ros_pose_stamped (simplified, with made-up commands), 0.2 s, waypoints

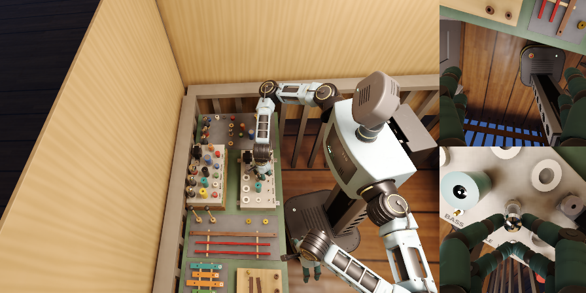R 371 -140 918, 0 0 -100, 39 -92 0, 15, tips 19 -16 131, 19 16 131, -19 6 127, -19 -6 127. L 340 300 1119, 0 0 -100, 0 -100 0, 112, tips 19 66 131, 19 -66 131, -19 -66 131, -19 66 131. Base. Camera 537 432 2176, 0 -53 -85, -97 19 -12
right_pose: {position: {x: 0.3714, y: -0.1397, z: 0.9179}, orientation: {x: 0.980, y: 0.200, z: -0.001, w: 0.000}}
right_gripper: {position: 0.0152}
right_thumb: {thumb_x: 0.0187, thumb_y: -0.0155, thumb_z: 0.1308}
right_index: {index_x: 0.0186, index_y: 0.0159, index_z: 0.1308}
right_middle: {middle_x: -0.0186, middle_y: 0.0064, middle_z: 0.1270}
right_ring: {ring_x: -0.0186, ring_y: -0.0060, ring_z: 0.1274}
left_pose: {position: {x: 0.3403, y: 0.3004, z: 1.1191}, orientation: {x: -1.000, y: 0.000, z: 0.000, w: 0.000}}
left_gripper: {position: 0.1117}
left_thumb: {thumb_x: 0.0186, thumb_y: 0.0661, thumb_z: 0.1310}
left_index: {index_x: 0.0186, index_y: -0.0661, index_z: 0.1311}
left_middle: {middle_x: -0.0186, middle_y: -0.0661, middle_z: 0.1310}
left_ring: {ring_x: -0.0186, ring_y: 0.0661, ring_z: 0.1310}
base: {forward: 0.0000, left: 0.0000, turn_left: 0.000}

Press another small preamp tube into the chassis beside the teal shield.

right_pose: {position: {x: 0.3712, y: -0.1396, z: 0.9164}, orientation: {x: 0.979, y: 0.204, z: 0.000, w: -0.003}}
right_gripper: {position: 0.0016}
right_thumb: {thumb_x: 0.0187, thumb_y: -0.0052, thumb_z: 0.1273}
right_index: {index_x: 0.0186, index_y: 0.0002, index_z: 0.1246}
right_middle: {middle_x: -0.0186, middle_y: 0.0013, middle_z: 0.1247}
right_ring: {ring_x: -0.0186, ring_y: -0.0012, ring_z: 0.1249}
left_pose: {position: {x: 0.3401, y: 0.2998, z: 1.1193}, orientation: {x: -1.000, y: 0.000, z: 0.000, w: 0.001}}
base: {forward: -0.0001, left: -0.0001, turn_left: 0.000}
